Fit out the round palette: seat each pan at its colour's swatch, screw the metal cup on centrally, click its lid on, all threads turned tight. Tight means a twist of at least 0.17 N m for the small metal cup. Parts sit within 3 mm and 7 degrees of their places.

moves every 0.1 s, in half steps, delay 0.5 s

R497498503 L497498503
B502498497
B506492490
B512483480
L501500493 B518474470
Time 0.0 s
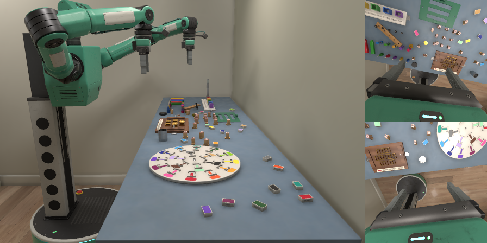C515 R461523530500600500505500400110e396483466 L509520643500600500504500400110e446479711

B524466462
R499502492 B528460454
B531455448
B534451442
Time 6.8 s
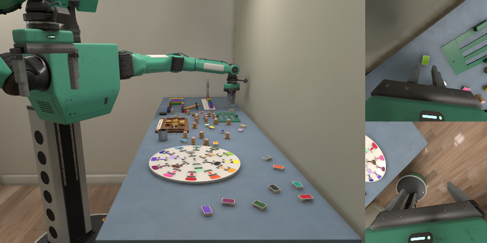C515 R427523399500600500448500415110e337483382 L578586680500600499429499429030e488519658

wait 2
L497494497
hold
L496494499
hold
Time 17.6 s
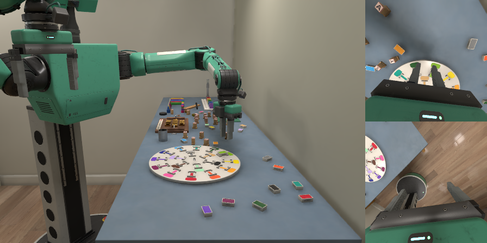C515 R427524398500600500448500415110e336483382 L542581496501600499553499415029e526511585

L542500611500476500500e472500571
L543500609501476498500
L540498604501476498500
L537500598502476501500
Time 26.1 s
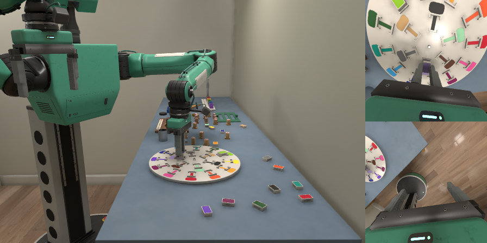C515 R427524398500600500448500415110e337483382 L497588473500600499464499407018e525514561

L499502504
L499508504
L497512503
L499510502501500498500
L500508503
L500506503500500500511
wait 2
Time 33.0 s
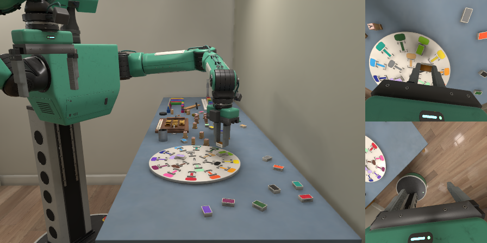C515 R427524398500600500448500415110e337484382 L533579467500600500562500422030e525511562

L499518502
L500514503
L500502503
L499502504
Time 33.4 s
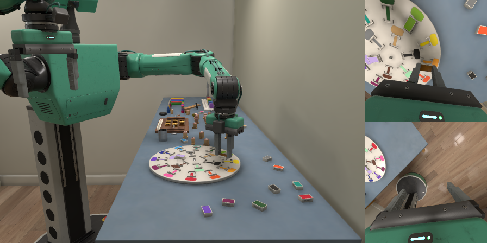C515 R427524398500600500448500415110e337483382 L532584452500600500580500439030e521515545

hold
hold
hold
hold
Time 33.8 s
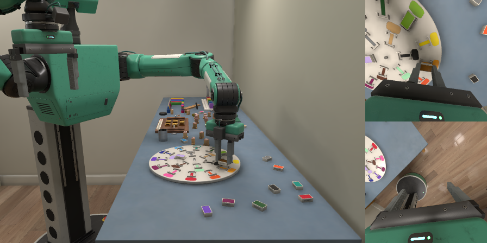C515 R427523398500600500448500415110e337484382 L532588451500600499580499441030e520516543

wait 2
L499504504
L499510504
L499510504
L497510503
L499508502
L499506502500500500511
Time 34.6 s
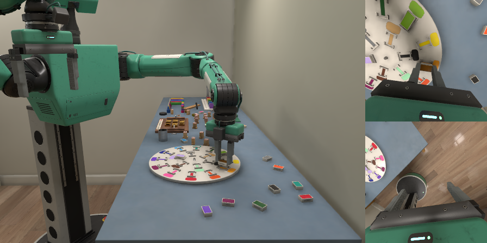C515 R427524398500600500448500415110e337484382 L532588452500600499580499441030e521516543

hold
hold
hold
hold
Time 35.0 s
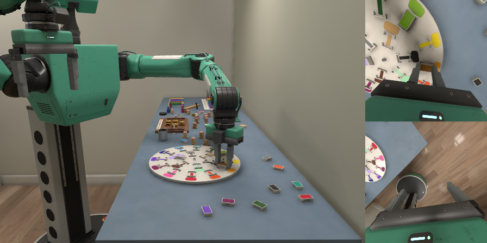C515 R427524398500600500448500415110e337484382 L532591452500600499580499441030e521518544

hold
L500484503
L502470504500500500489
L511456509500502500500
L525450517500508500500
L555462532500514500500
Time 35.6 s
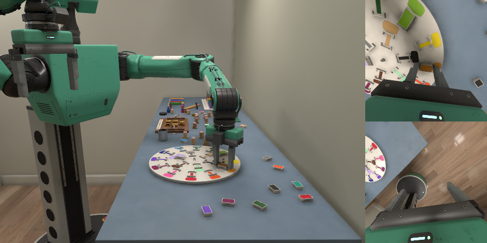C515 R427524398500600500448500415110e337484382 L532592452500600500580500441041e520519543

L582478545500516500500e507492525
L599492554500518500500e507500525
L599496554500520500500e506510521
L594500553500518500500e504514514
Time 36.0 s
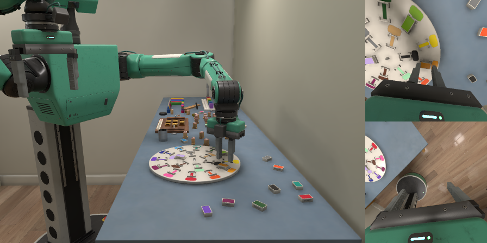C515 R427524398500600500448500415110e337484382 L534585453500600500579499439030e521516544

L589498551500518500500e502510504
L574500543498514499500
L555506532500510497500
L537512522501508498500
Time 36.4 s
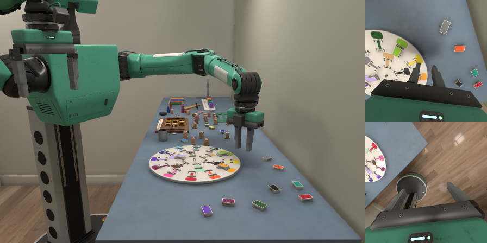C515 R427524398500600500448500415110e337484382 L553581463500600500571500429030e523514550

L521516513500506500500
L508516507
L502512504
L497508503
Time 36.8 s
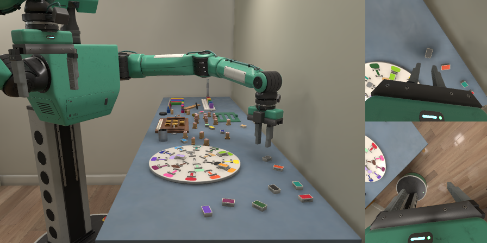C515 R427524398500600500448500415110e336484382 L571582472500600499562499421030e524516553

L497506503
hold
hold
hold
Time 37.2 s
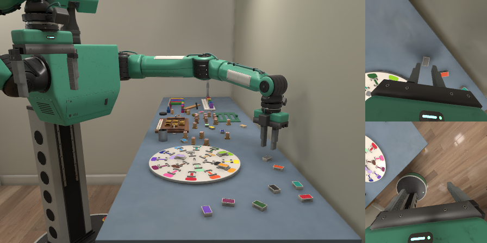C515 R427524398500600500448500415110e337484382 L575585474500600499559500419030e523519552

L497512503
L497524503
L499530502
L499528502
L497522503
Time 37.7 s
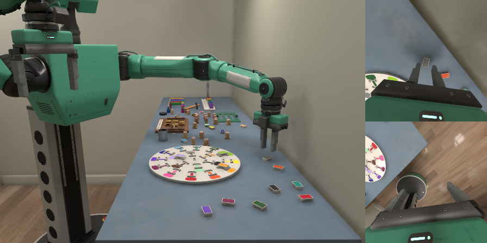C515 R427524398500600500448500415110e337484382 L575586474500600500559500419030e523520552

L499512504
hold
hold
L499498502501500498484
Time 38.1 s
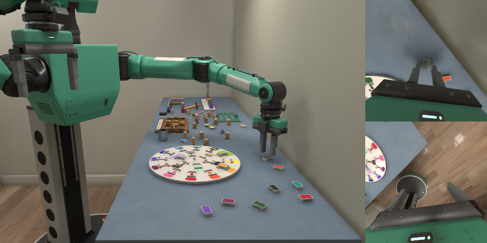C515 R427524398500600500448500415110e337484382 L575592474500600500559500419030e523523552

hold
hold
hold
L499498504497500500493
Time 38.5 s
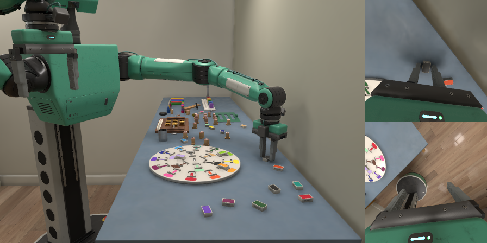C515 R427524398500600500448500415110e337484382 L575595474500600500559500419030e523524552

L499498504498500499504
L499498502500500500500
L499498502
hold
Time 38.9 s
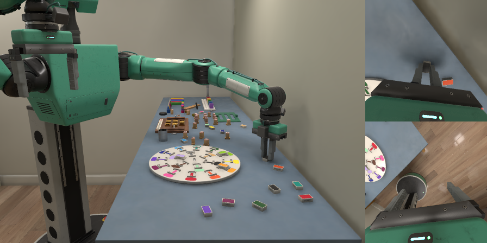C515 R427524398500600500448500415110e337484382 L575595474501600500559500419019e523524551

hold
hold
L499484502
L499468502500502500500e499482492
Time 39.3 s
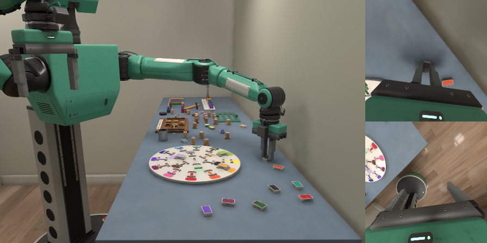C515 R427524398500600500448500415110e337484382 L575595474501600500559499419018e523524552

L497448503500506500500e500470497
L490436505500514500500
L468444506500534500500
L441464510500554500500
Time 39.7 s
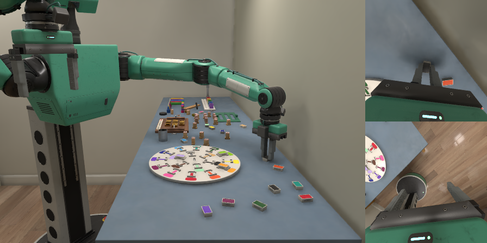C515 R427524398500600500448500415110e337484382 L575594474501600500559499419018e523524552

L427478511500562503500
L421490511500564503500e505486536
L420496510502566501500
L419498511502566501500
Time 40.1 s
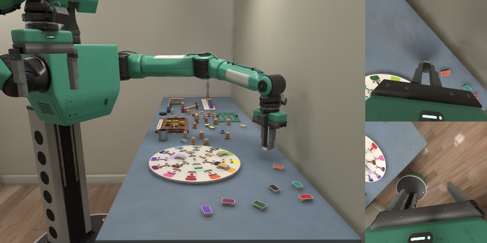C515 R427524398500600500448500415110e337484382 L573583475501600500551499414018e524518553

L419500511499564502500
L420500510499564502500
L421500511502564501500e501498514
L420498510502564501500e500494506
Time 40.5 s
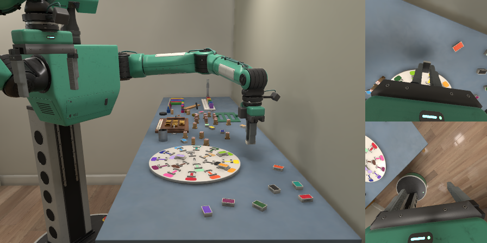C515 R427524398500600500448500415110e337484382 L557579476501600500506500400018e526514563

L420498510500564503500e501498508
L420500513499566502500e500500506
L420502513500564500500e500500503
L424504511500562500500e500502497
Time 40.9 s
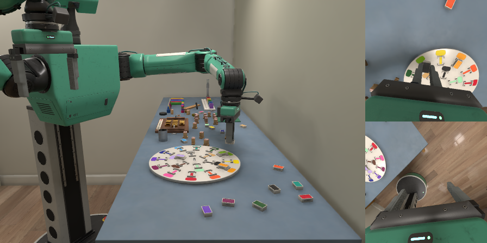C515 R427523398500600500448500415110e337484382 L537579478501600500451500413018e526513571

L434512509502556501500
L448518508502546501500
L466522505499534502500
L485524502499522502500
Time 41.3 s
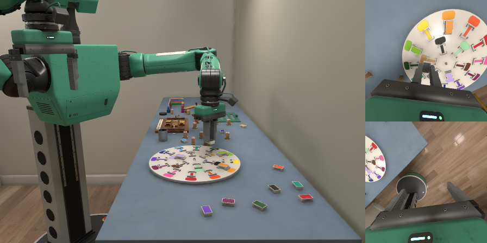C515 R427524398500600500448500415110e337484382 L522579480501600499418500442018e527512573

L496522505
L499518504500502500500
L500512503
L499506502
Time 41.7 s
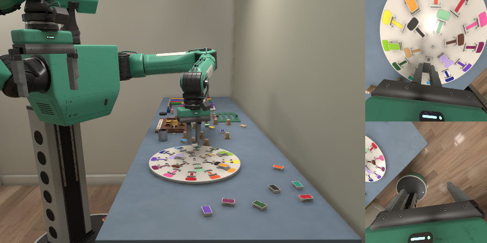C515 R427524398500600500448500415110e337484382 L508583481501600500402501478018e527513572

L499502502
hold
hold
L499504502
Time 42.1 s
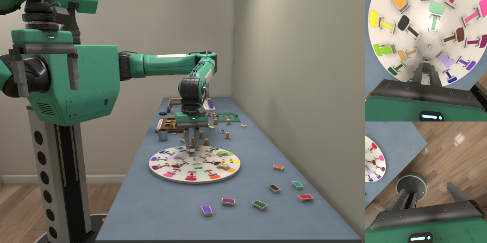C515 R427524398500600500448500415110e337484382 L507588482500600500401500485018e527516572

L500510500498500499500
L502512501
L500510503
L499508504
L500510503500500500511
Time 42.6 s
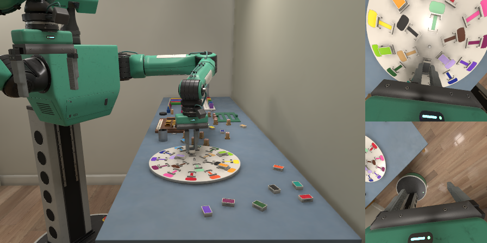C515 R427524398500600500448500415110e337484382 L507588482500600499401500485018e527517572

hold
L499500502
hold
hold
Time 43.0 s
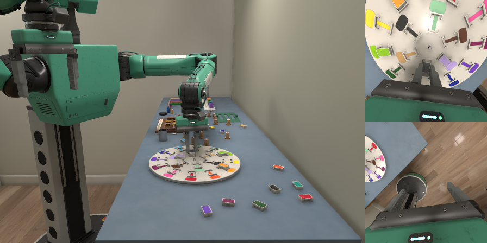C515 R426523398500600500448500415110e337484382 L507591481501600499401501485018e527518572

hold
hold
L500486503
L500470506e500480506
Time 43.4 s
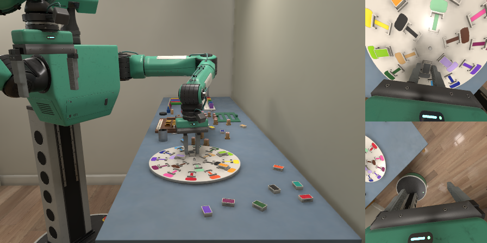C515 R427524398500600500448500415110e337484382 L508592481501600499401501485029e527519571

L503454518
L506448539500504500500
L516462573500506500500
L521480603502506501500
L525492617500508500500e488496617
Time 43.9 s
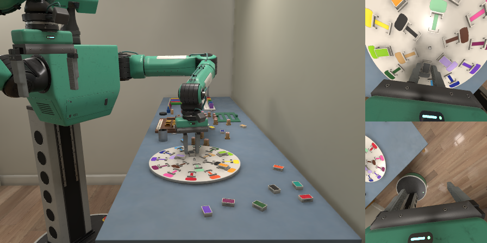C515 R427524398500600500448500415110e337484382 L508590481501600499401501485029e527517572

L525498620500508500500e480498620
L525500620502508501500e471504621
L525498620502508501500e462506623
L525498620500508500500e453508615
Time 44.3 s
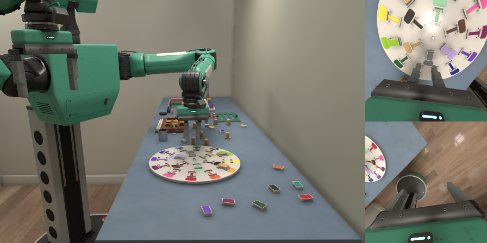C515 R426524398500600500448500415110e337484382 L509582490501600499401501488029e527513582

L525498617500508500500e445510611
L525500617500508500500e438510605
L525500620500508500500e429514603
L525498620500508500500
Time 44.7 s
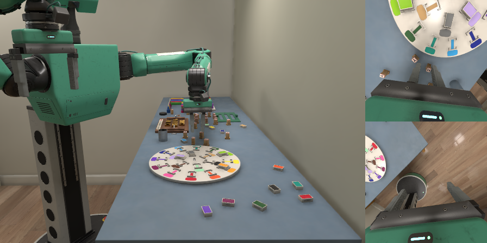C515 R427523398500600500448500415110e337484382 L515581516501600499400501494029e522513609

L525498617502508501500
L525500615503508500500
L524500609501508498500
L519502594500506500500
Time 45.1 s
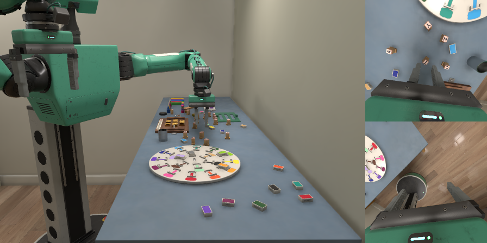C515 R427524398500600500448500415110e337484382 L522581546501600498400501501029e505516642

L514504576500504500500
L511510552501504498500
L506514529
L502516513
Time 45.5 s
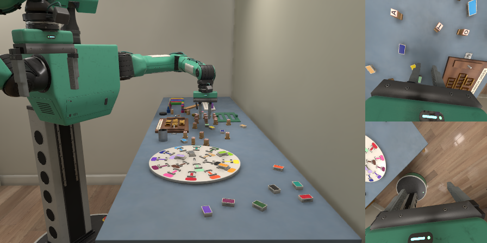C515 R427523398500600500448500415110e337484382 L527581569500600499400501506029e491518656

L499516504
L497512500
hold
L498500499
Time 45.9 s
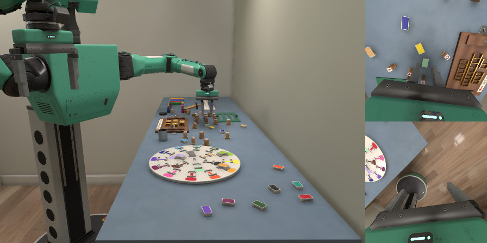C515 R427523398500600500448500415110e337484382 L531582586501600499401501510029e479520664

hold
L499500502
hold
hold
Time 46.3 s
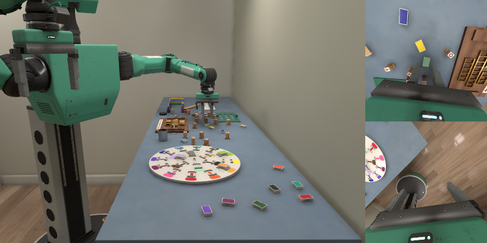C515 R427523398500600500448500415110e337484382 L531586588501600499401501511029e478520665

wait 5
L497498497
hold
hold
hold
L499512502
L497524503
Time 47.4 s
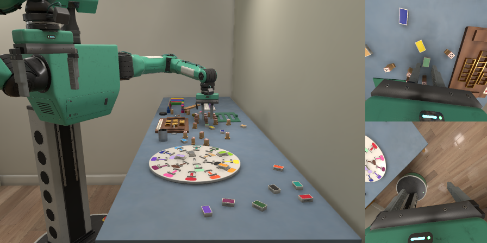C515 R427523398500600500448500415110e337484382 L531586588501600499401501511029e478520665

L496530502
L497528500
L499520502
L499512502
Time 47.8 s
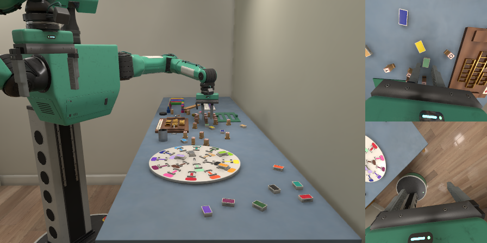C515 R427523398500600500448500415110e337484382 L531587588501600499401501511029e478520665

hold
L497500500
L498498499500500500484
hold
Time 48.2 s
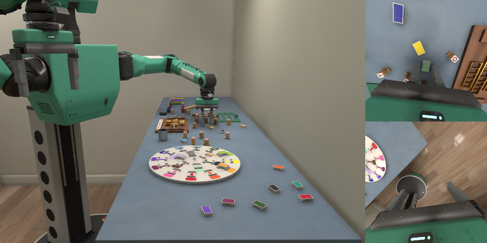C515 R427523398500600500448500415110e337484382 L531593588501600499401501511029e479520664

hold
hold
L499498502500500500493
L499498502500500500504
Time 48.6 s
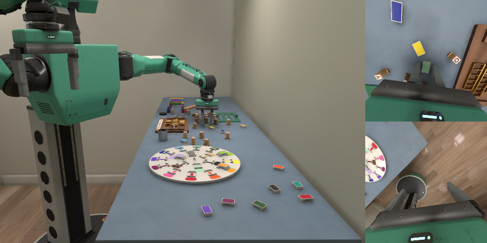C515 R427523398500600500448500415110e337484382 L531595588501600499401501511019e479520664

hold
L497498500
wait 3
L497484500
L497468500
L498446496
L498430485
L491442447500496500500
